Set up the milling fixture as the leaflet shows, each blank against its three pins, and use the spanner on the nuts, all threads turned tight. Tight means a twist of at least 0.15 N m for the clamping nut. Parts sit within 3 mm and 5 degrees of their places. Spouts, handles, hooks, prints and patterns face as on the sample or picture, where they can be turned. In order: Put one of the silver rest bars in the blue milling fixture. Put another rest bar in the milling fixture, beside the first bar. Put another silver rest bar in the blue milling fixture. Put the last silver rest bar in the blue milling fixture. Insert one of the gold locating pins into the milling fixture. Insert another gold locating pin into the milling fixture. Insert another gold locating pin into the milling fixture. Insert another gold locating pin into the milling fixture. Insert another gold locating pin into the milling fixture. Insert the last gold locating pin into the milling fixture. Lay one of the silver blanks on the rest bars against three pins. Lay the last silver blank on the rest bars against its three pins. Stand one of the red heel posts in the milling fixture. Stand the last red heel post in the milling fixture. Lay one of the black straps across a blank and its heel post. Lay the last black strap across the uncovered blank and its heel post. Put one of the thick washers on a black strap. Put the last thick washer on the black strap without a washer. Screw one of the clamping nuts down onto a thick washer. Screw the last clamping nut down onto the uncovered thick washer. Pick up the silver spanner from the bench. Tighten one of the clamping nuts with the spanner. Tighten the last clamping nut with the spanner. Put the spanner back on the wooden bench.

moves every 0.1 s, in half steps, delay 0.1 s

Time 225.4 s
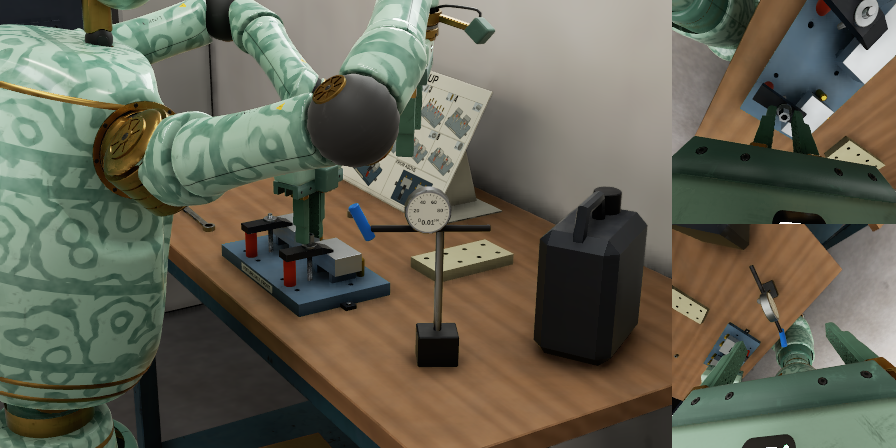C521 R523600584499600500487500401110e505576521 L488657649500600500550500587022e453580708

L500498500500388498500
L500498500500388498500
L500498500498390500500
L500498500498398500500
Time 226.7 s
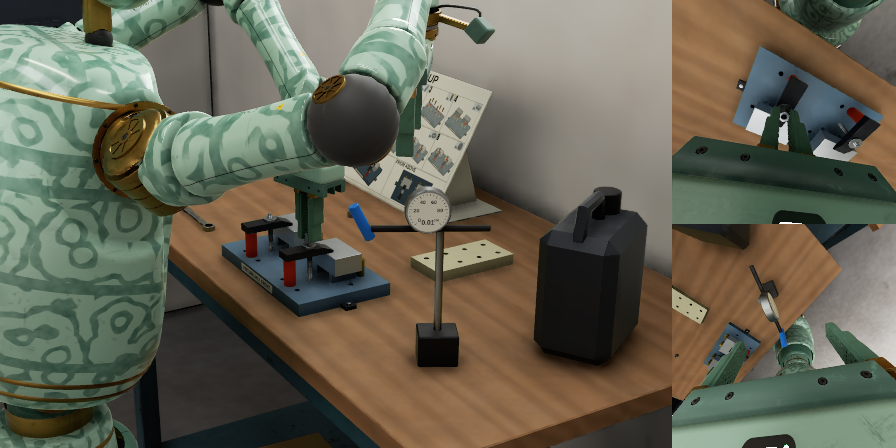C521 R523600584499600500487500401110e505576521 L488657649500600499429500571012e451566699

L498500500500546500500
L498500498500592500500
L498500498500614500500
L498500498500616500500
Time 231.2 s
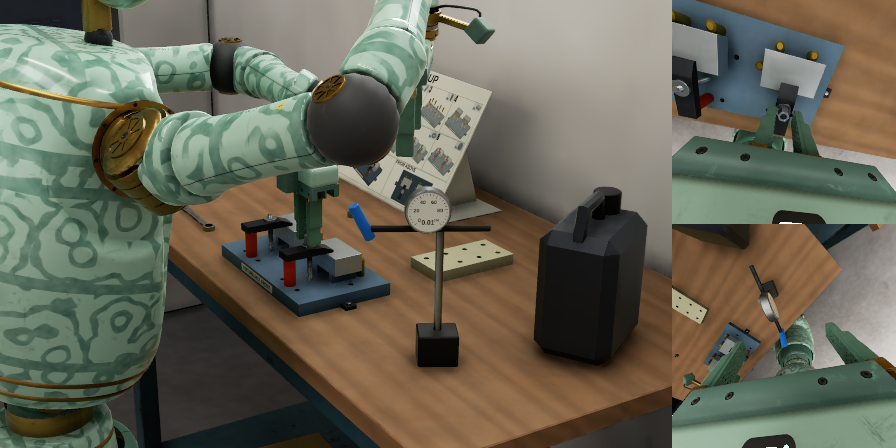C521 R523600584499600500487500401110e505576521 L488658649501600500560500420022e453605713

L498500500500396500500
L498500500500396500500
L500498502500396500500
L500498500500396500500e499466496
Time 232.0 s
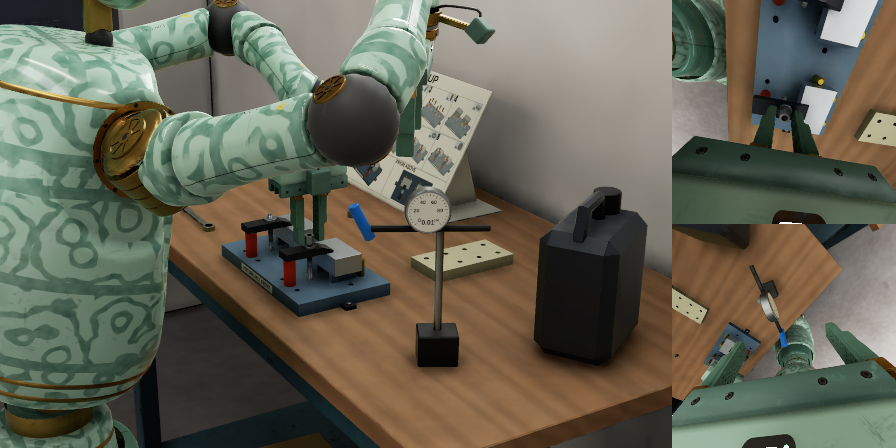C521 R523600584499600500487500401110e505576521 L488658649500600500582500557022e453588711

L500498500500396500500
L498498500500396500500
L498498500500402500500
L498500500500438500500
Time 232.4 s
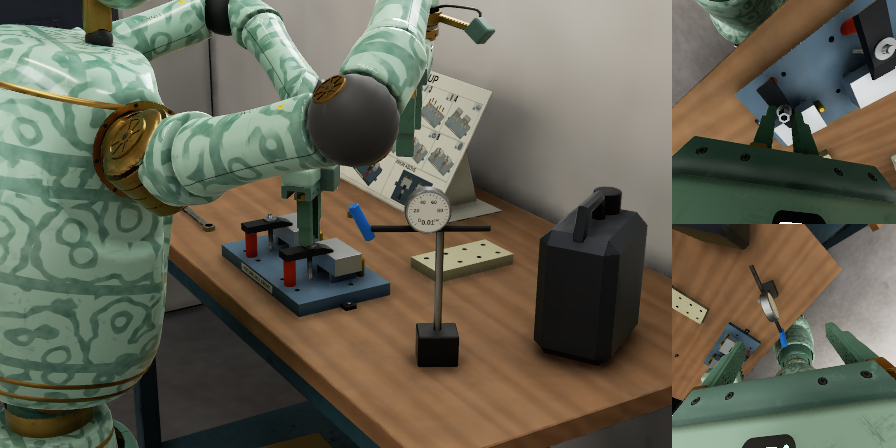C521 R523600584499600500487500401110e505576521 L488658649500600500521500598022e453579707

L500500500
hold
L500498500500500500477
hold
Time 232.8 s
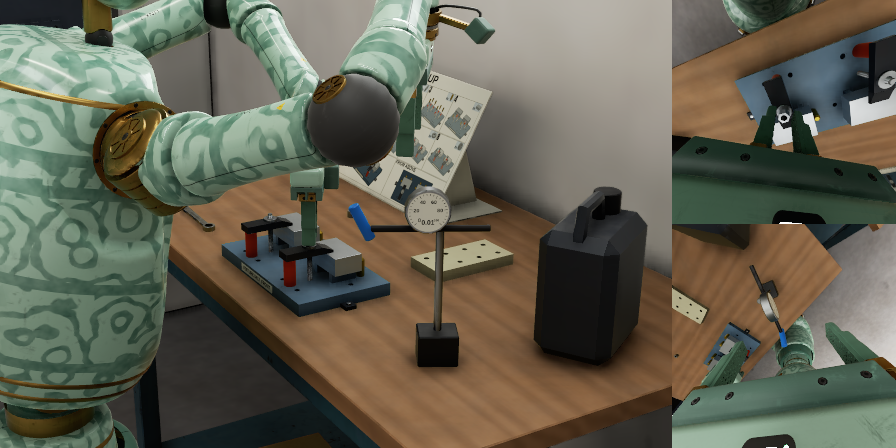C521 R523600584499600500487500401110e505576521 L488658649500600500502500600017e453576706

hold
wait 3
L498498498500544500500
L498498498500588500500
L498498498498608500500
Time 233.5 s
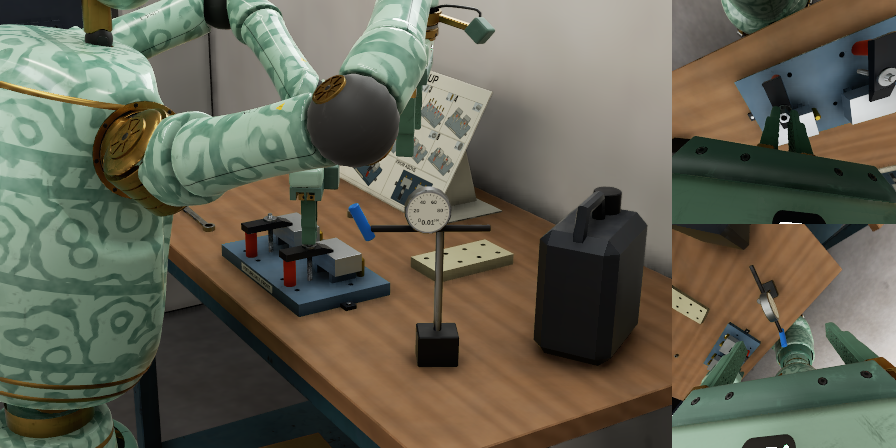C521 R523600584499600500487500401110e505576521 L488658649500600500513500599012e453577706

L498500498498608500500
L498500498500608500500
L498500498500608500500
L498500498500608500500
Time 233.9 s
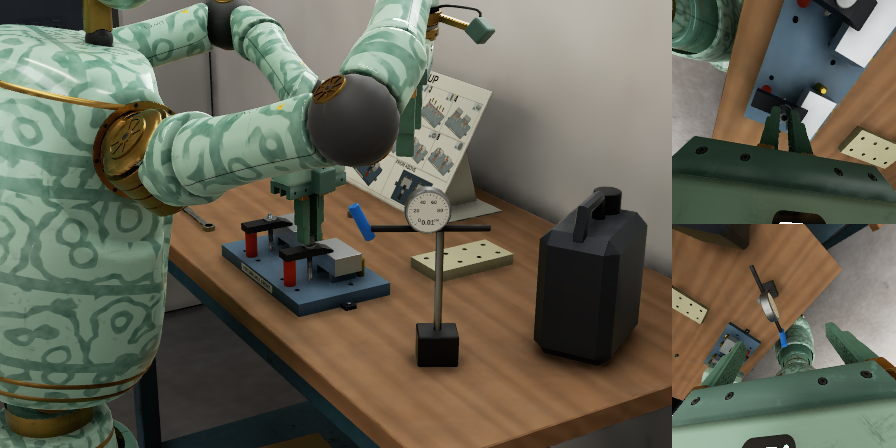C521 R523600584499600500487500401110e505576521 L488658649500600500579500561012e453586710

L498500498500608500500
L498500498498608500500
L497500496498608500500
L497500496500608500500
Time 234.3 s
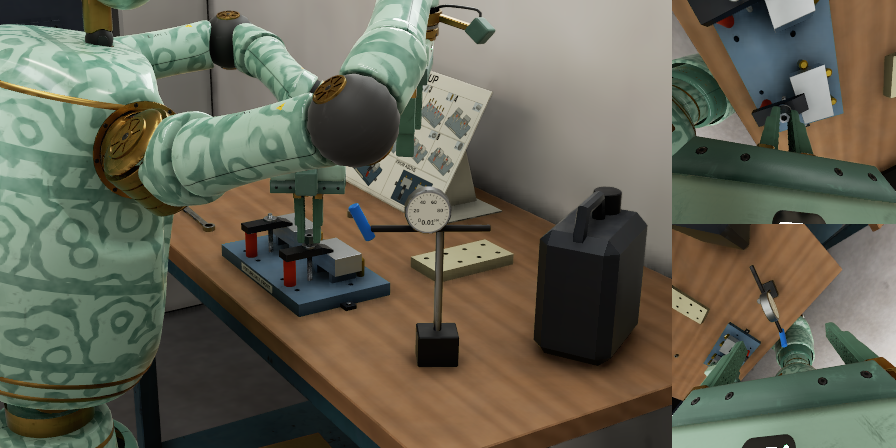C521 R523600584499600500487500401110e505576521 L488658649501600500599499487012e453595712

L497500496500608500500e498548502
L497500496500608500500
L497500496500608500500
L497500496500608500500
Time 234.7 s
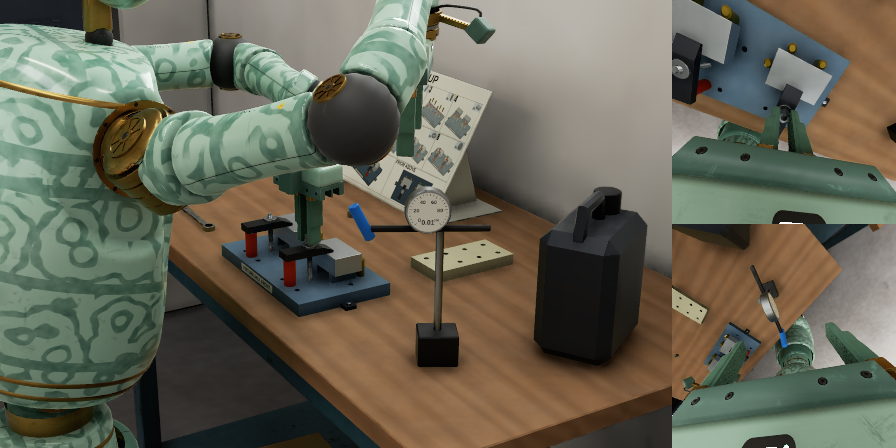C521 R523600585499600500487500401110e505575521 L489658649501600500560499420012e453604713

L497500496500608500500
L497500496500608500500e499546492
L497500496500610502500
L497500494500610502500
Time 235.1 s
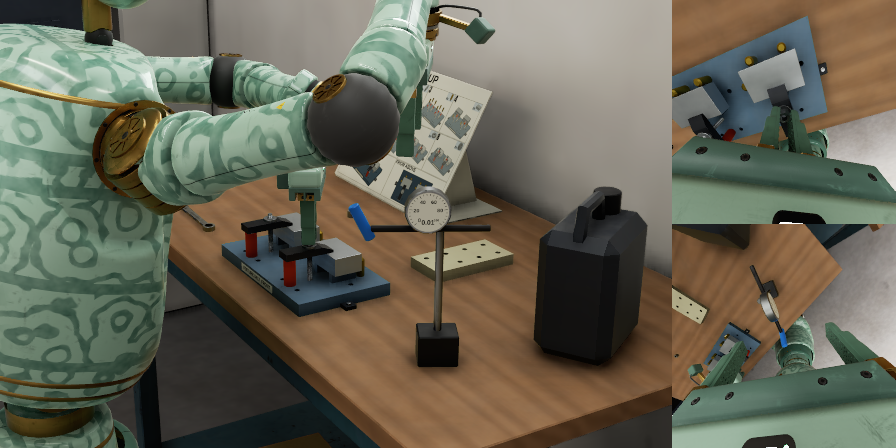C521 R523600585499600500487500401110e505576521 L489658649501600500486500401012e453612712

L497500494500608500500
L497500494498608500500e495544487
L497500494498602500500
L497500494500564500500
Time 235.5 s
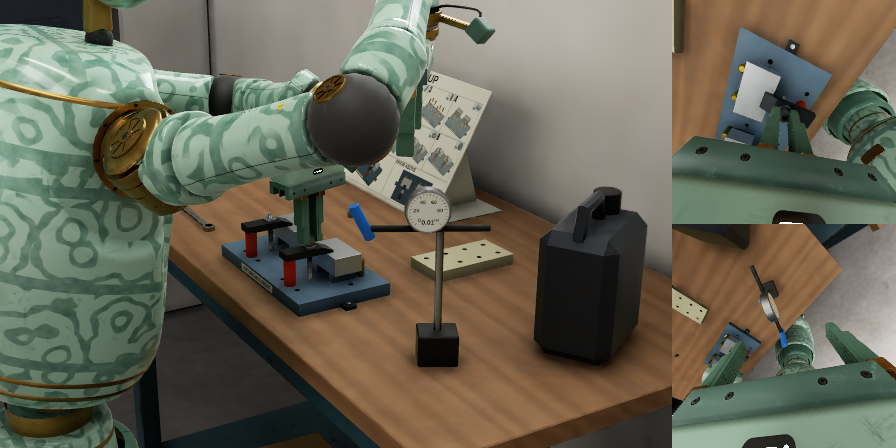C521 R523600585499600500487500401110e505576521 L489658650501600500420501440012e452621710

L497500494500524500500
hold
hold
L497500494498500500510
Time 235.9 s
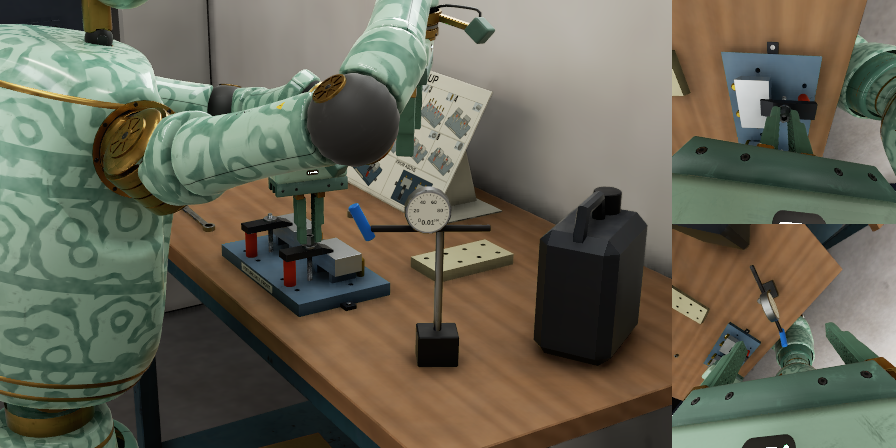C521 R523600585499600500487500401110e505576521 L489658650501600500406501465012e452624709

hold
hold
hold
L498498500500492500500
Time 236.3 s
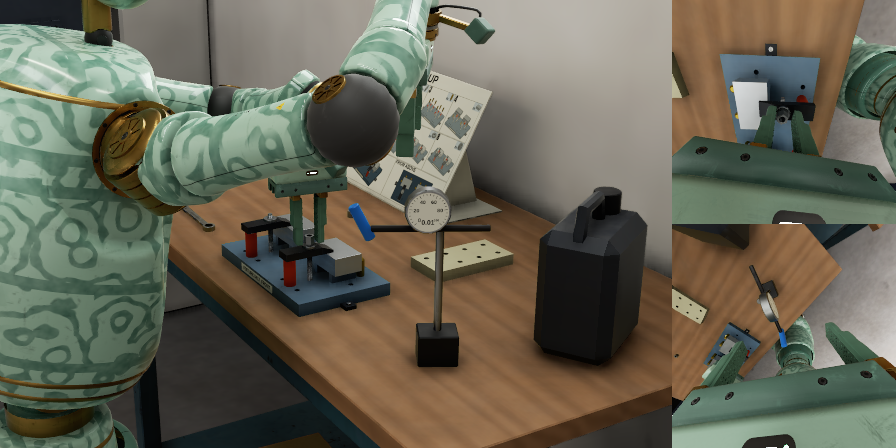C521 R523600584499600500487500401110e505576521 L488658649501600499406501466022e452624709

L498498500500454502500
L498498500500414500500e504472509
L500498500500394500500
L500500500500390500500
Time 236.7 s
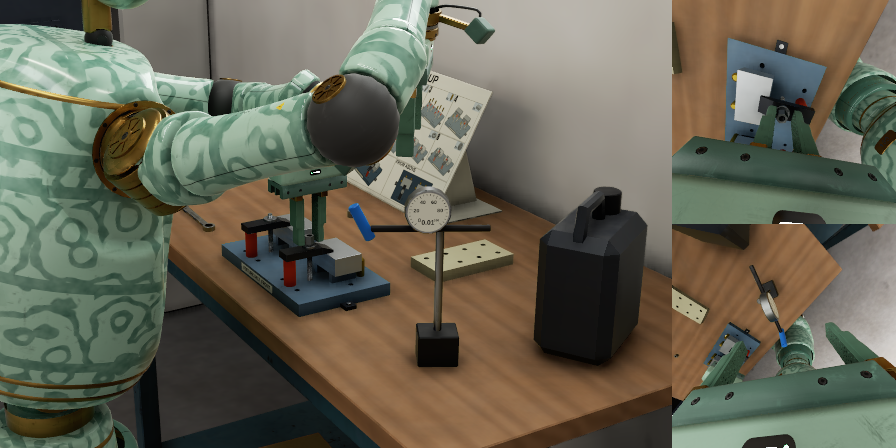C521 R523600584499600500487500401110e505576521 L488658649501600499421500438022e452621710

L500500500500388500500
L498498500500390500500e501462508
L498498500500390500500
L500498500500390500500
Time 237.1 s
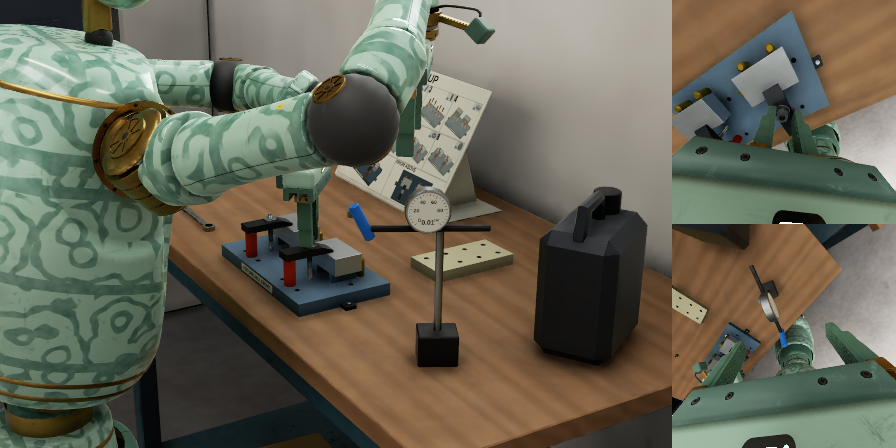C521 R523600584499600500487500401110e505576521 L488658649501600499490500401022e453612712

L500498502500390500500
L500498500500390500500
L498500500500388500500
L498500500500390500500e502464498
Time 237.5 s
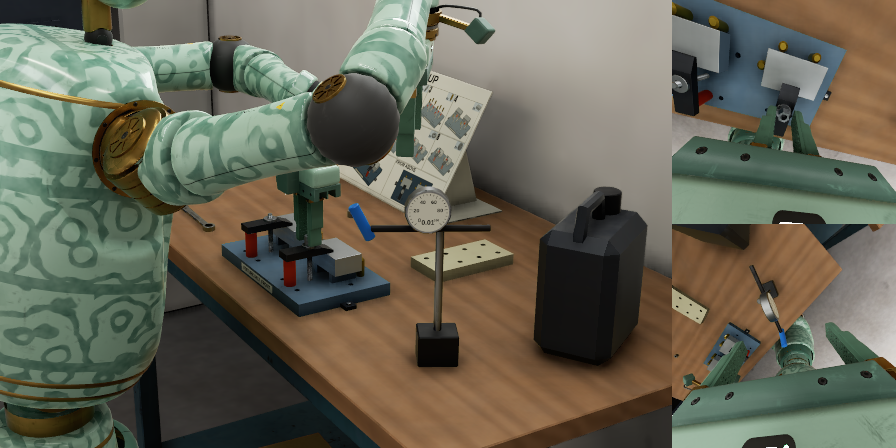C521 R523600584499600500487500401110e505575521 L488658649501600500565499424022e453603713

L498498500500390500500
L500498500500390500500
L500498500500390500500
L498498500500390500500
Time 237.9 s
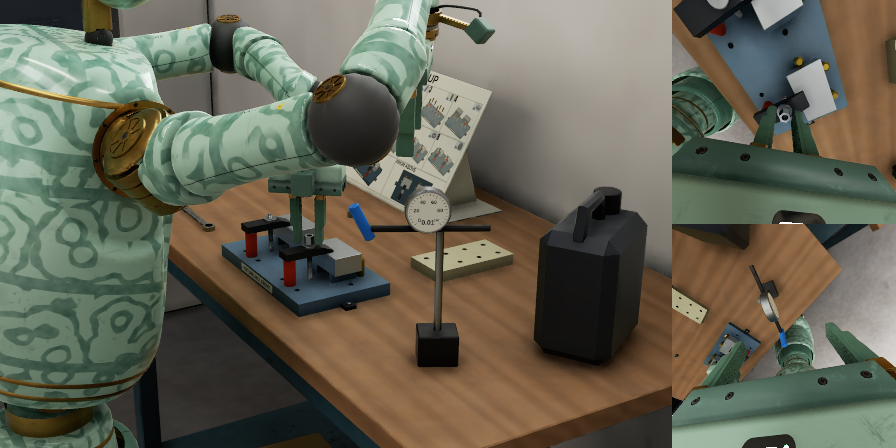C521 R523600584499600500487500401110e505576521 L488658649501600500600499494022e454594712

L498498500500390500500
L500498500498390500500
L500498500498388500500
L498500500500388500500
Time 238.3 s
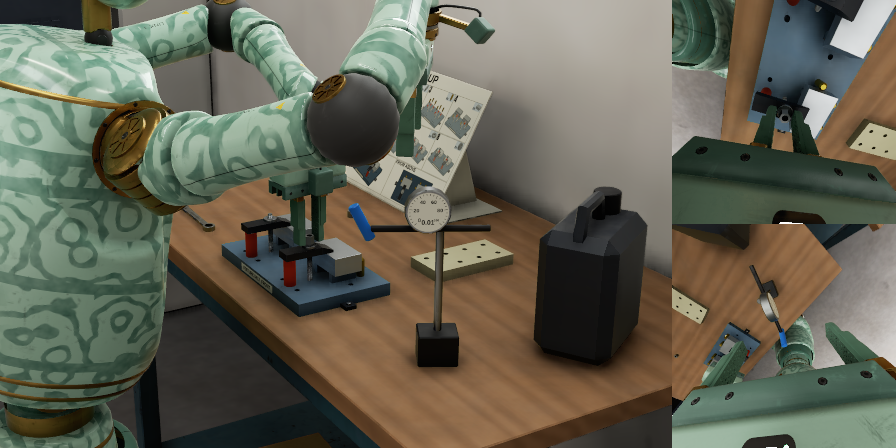C521 R523600584499600500487500401110e505576521 L488658649500600500574500568022e453585710

L498500500500390500500
L500498500500390500500
L500498502500390500500
L500498500500390500500
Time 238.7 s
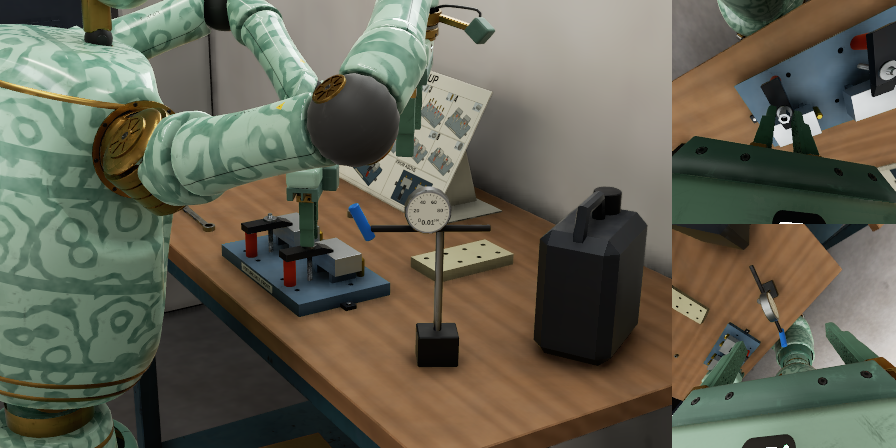C521 R523600584499600500487500401110e505576521 L488658649500600500502500600022e452576706

L498498500500390500500
L498498500500398500500
L498498500500434500500
hold
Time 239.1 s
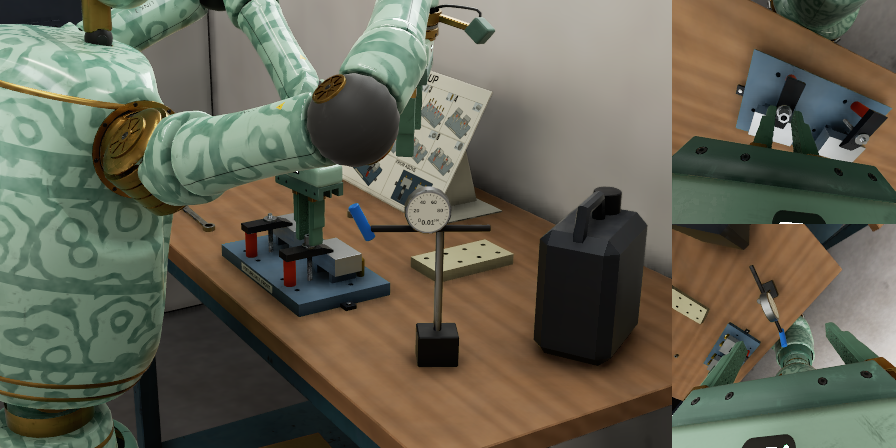C521 R523600584499600500487500401110e505576521 L488658649500600500431500572022e451567700

hold
L500500500500500500477
hold
hold
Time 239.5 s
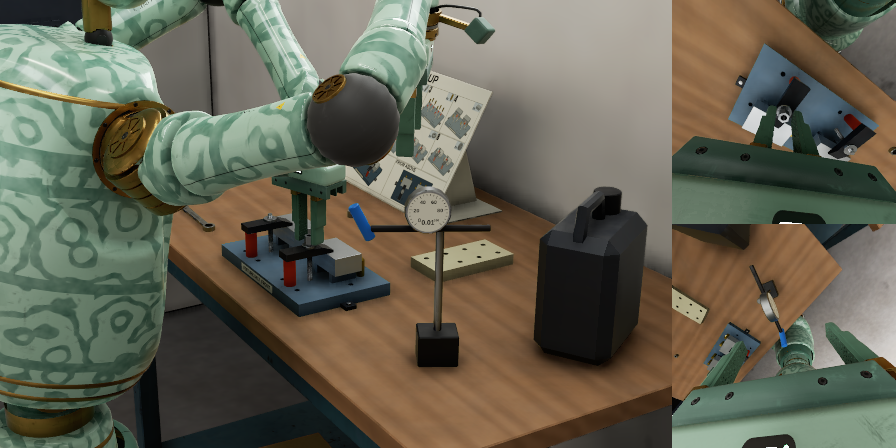C521 R523600584499600500487500401110e505576521 L488658649500600499423500564020e451566699

hold
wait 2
L498498500500544500500
L498500500500588500500
L498500498500608500500
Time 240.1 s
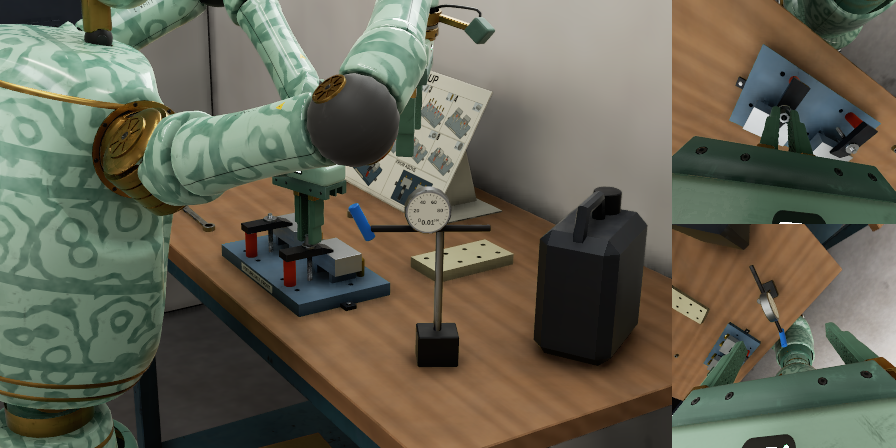C521 R523600584499600500487500401110e505576521 L488658649500600500430500572012e451567700

L498500498500608500500
L498500498498608500500
L498500498498606500500
L498500498500606500500
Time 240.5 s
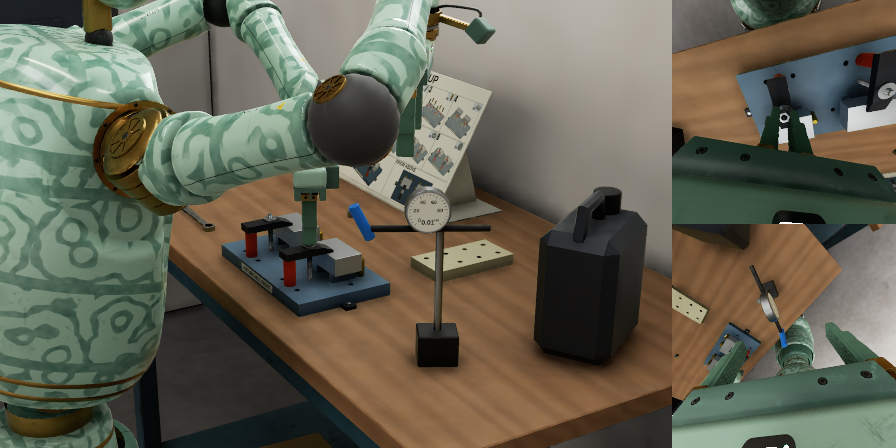C521 R523600584499600500487500401110e505576521 L488658649500600500502500600012e453576706

L498500498500608500500
L498500498500608500500
L498500498500608500500
L498500498500606500500
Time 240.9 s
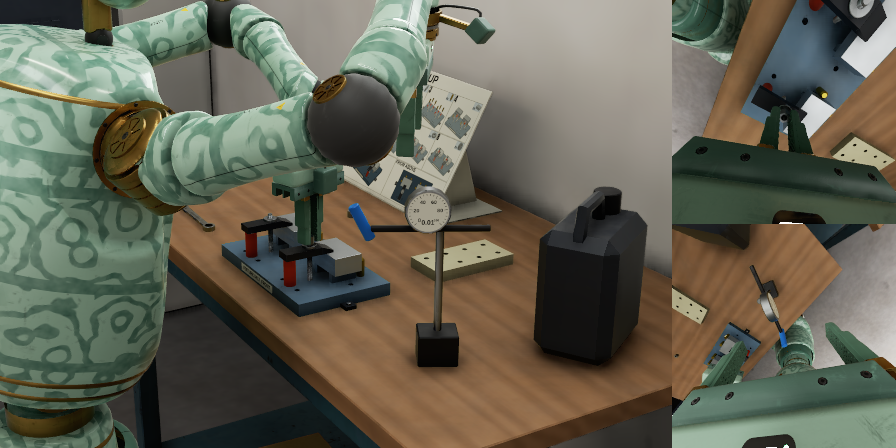C521 R523600584499600500487500401110e505576521 L489658649501600500572500570012e453585710

L498500498500606500500
L498500498500608500500
L498500498500608500500
L497500496500608500500
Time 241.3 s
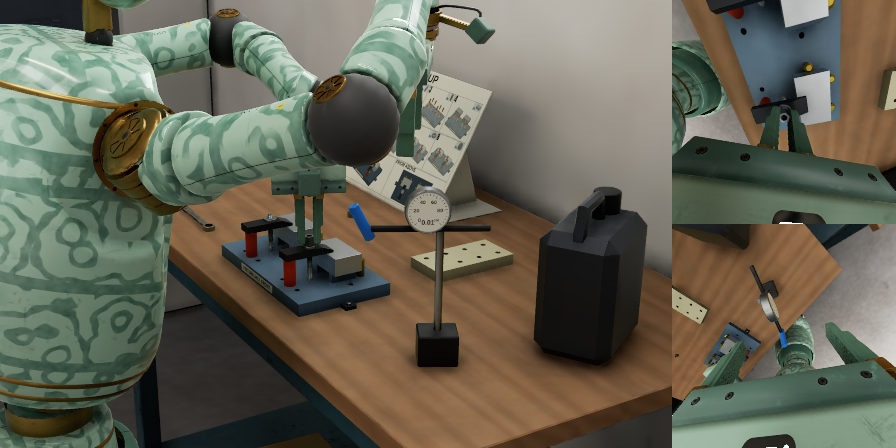C521 R523600584499600500487500401110e505576521 L488658649501600500600499499012e453594712

L497500496500608500500
L497500496500608500500e500546500
L497500496500606500500
L497500496500606500500
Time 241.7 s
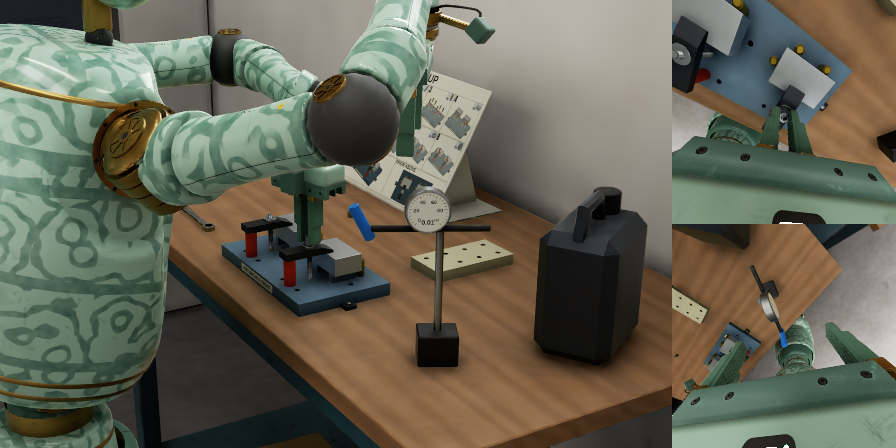C521 R523600585499600500487500401110e505576521 L488658649501600500570499429012e453603713

L497500496500608500500
L497500496500608500500
L497500496500608500500e499546492
L497500494500608500500
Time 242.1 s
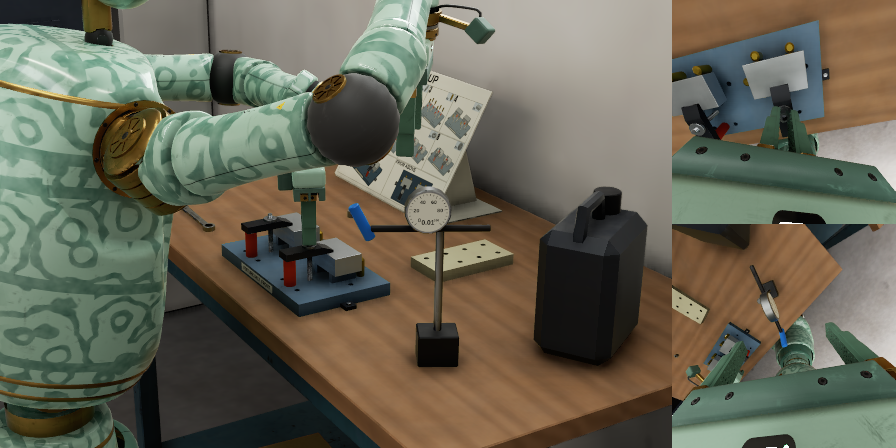C521 R523600585499600500487500401110e505576521 L488658649501600500500500400012e453611713

L497500494500608500500
L497500494500608500500
L497500494500600500500e495542485
L497500494500564500500
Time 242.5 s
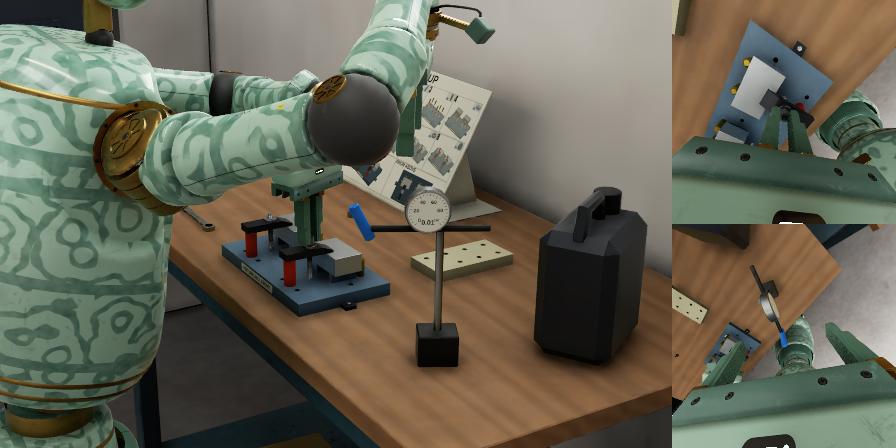C521 R523600585499600500487500401110e505576521 L489658650501600499429500429012e452619711

L497500494500526500500
hold
hold
L497500494500498502510
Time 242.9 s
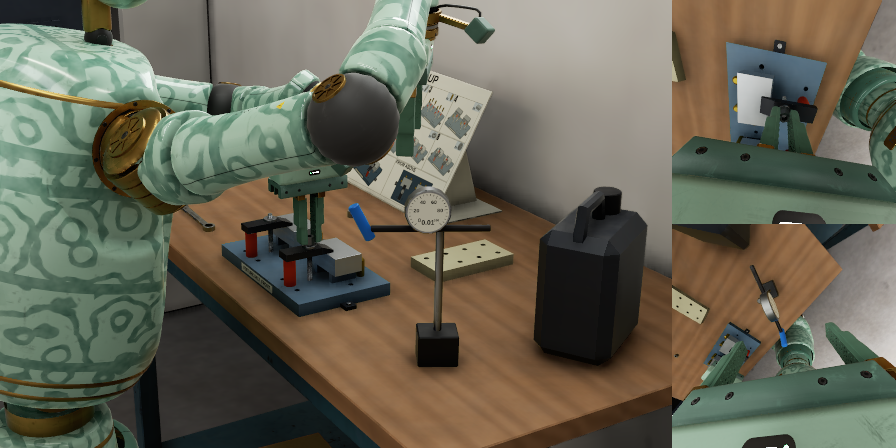C521 R523600585499600500487500401110e505575521 L489658650501600499412501453012e452623709

hold
L497500496500500500500
hold
L498500500500492500500
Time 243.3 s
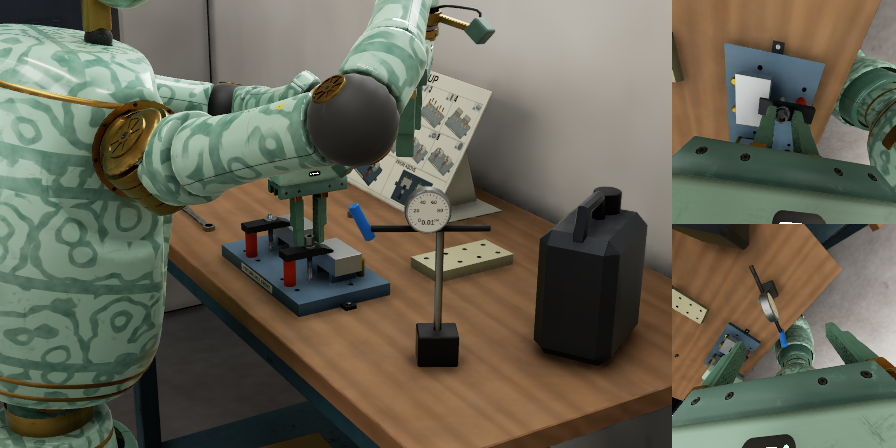C521 R523600584499600500487500401110e505576521 L488658649501600499412500453022e452623709

L500500498500456500500
L500498498500418500500
L500498500500400500500
L498498502500396500500e502466512
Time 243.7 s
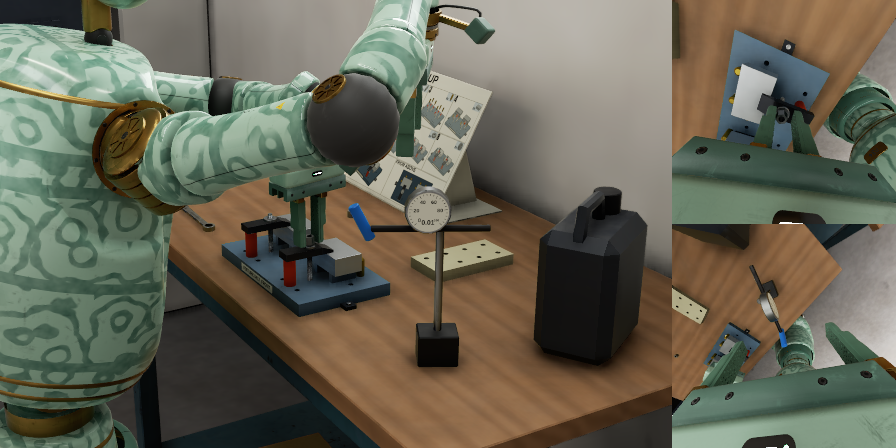C521 R523600584499600500487500401110e505576521 L488658649501600500430500429022e452619710

L498498500500396500500
L498500500500396500500
L500498500500396498500
L500498500500396498500
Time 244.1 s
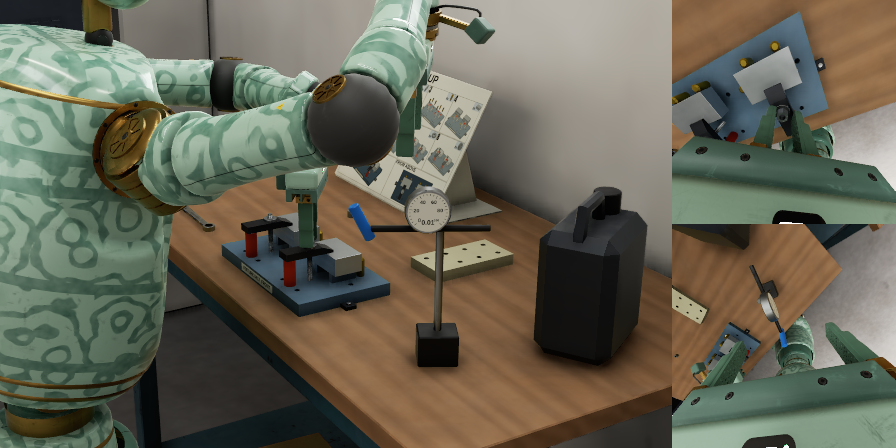C521 R523600584499600500487500401110e505576521 L488658649501600500498500400022e453611712

L500498500500396500500
L498498500500396500500e502466500
L498498500500396500500
L498500500498394500500
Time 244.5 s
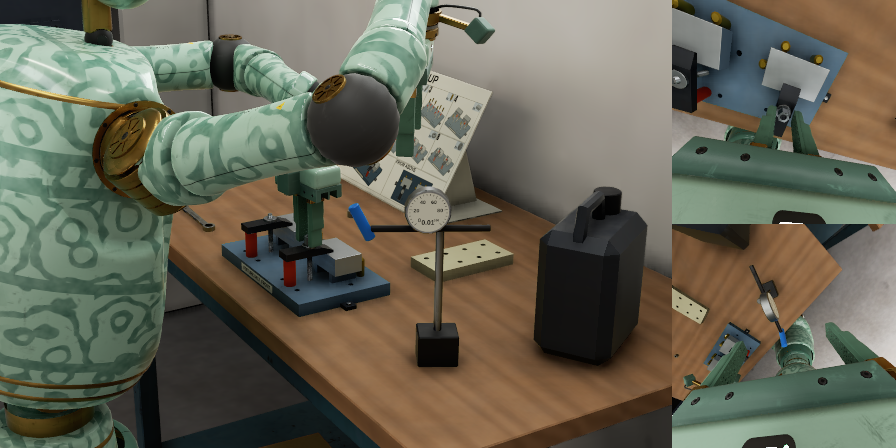C521 R523600584499600500487500401110e505576521 L488658649501600500567499426022e453603713

L500500500498394500500
L500498500500396500500
L500498500500396500500
L500498500500396500500
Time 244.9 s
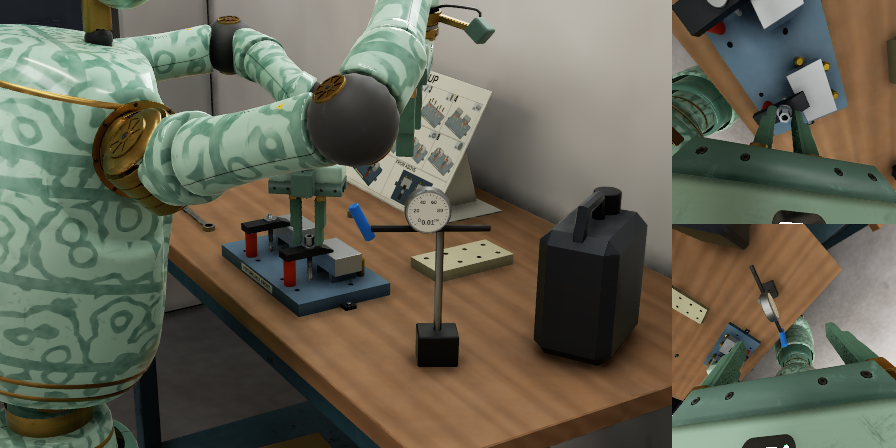C521 R523600584499600500487500401110e505576521 L488658649501600500600499494022e453595712

L498498500500396500500
L498498500500396500500
L500498500500396500500
L500498500500396500500
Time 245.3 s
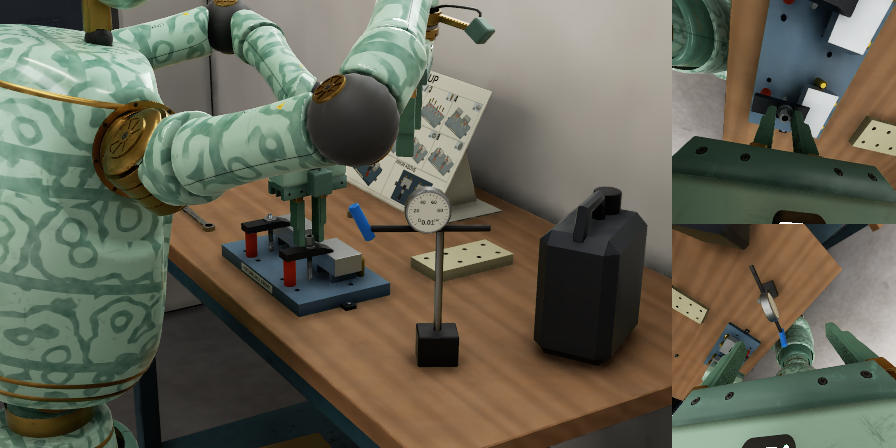C521 R523600584499600500487500401110e505576521 L488658649501600500577499564022e453586710

L500498500498396500500
L498498500498402500500
L500498500500438500500
hold
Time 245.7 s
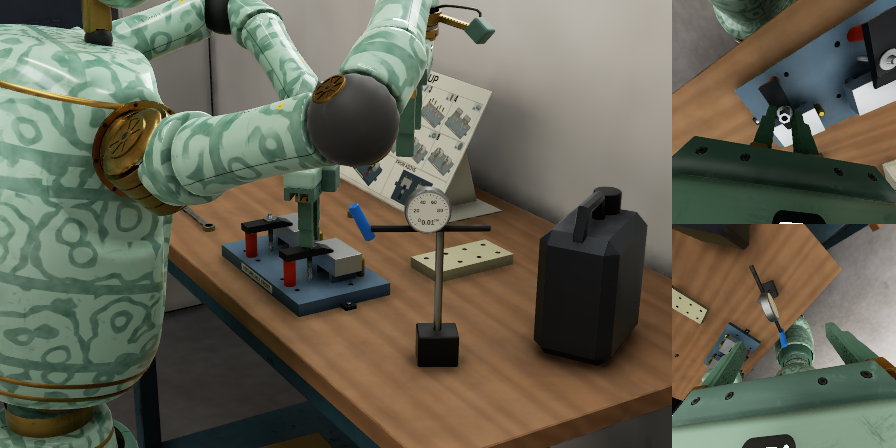C521 R523600584499600500487500401110e505576521 L488658649500600500513500599022e453578707

L498500500500496500500
L498500500500500500488
hold
L500498500
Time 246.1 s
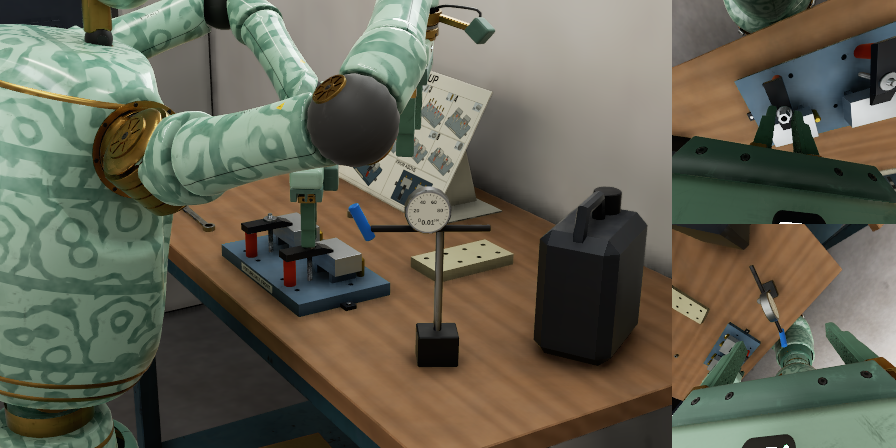C521 R523600584499600500487500401110e505576521 L488658649500600500502500600020e453576706

hold
hold
L500498498500500500497
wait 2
L500498498500544500500
L500498498500588500500
